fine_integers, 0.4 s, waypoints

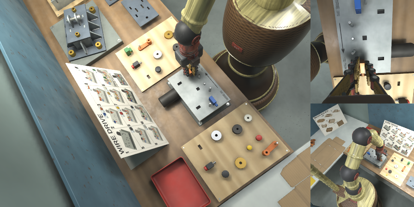R 474 -34 78, 0 0 -100, 98 -19 0, 13. Camera 776 287 1007, -11 -33 -94, -72 68 -15
47419,-3405,7779,-24191,-19985,-4,1318

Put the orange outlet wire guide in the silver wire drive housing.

47479,-3410,7608,-24208,-20007,-1,2818
